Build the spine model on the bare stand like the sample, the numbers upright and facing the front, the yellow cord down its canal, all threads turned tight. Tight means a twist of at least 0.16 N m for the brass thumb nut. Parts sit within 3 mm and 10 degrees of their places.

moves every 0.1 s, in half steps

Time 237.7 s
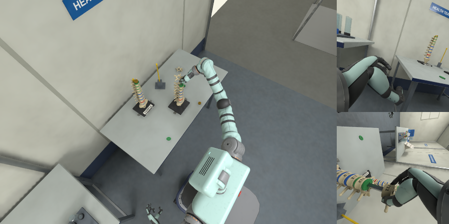C563 R513743435447573544438502422021t513514604i513558605m506537553e581751387 L465824239520539590593520471035t513493593i513428593m505463562e546800172

hold
R502518496t503518497
R502542496
R501550497
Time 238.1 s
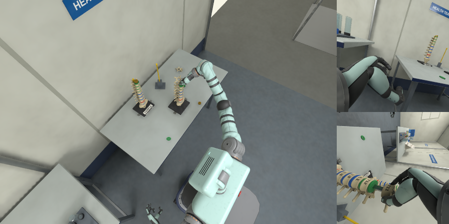C563 R513748435447573544438502422021t514514605i513558605m506537553e582754386 L465824239520539590593520471035t513493593i513428593m505463562e546800172

R501546497
R502534496
R502520496
hold
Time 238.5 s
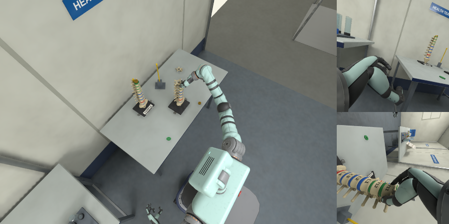C563 R513757435447573544438502422021t514514605i513558605m506537553e583760385 L465824239520539590593520471035t513493593i513428593m505463562e546800172

R501498497
R501498497
hold
Rt502517497i502484496
Rt501513498i501490498m500500501
Rt500501501i500505502m500500503
Rt500488501i500518501m500500505
Rt499477499i499529498m500500505
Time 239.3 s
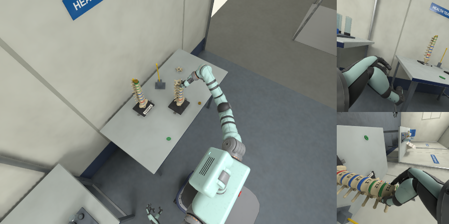C563 R513757435447573544438502422026t513512605i512564607m506537555e584760385 L465824239520539590593520471035t513493593i513428593m505463562e546800172

Rt500481499i501524497m500500505
Rt500486498i501514497m500500505
Rt500494498m500499504
hold
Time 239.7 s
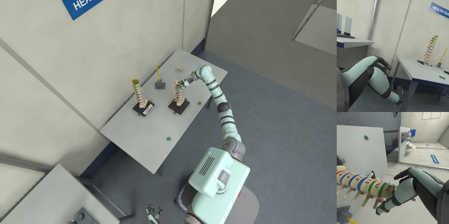C563 R513757435447573544438502422058t513492604i513588604m506537561e583760385 L465824239520539590593520471035t513493593i513428593m505463562e546800172

hold
hold
Rt500499500
R505490494t500508500i500491499
R514478485t500510499i500490499
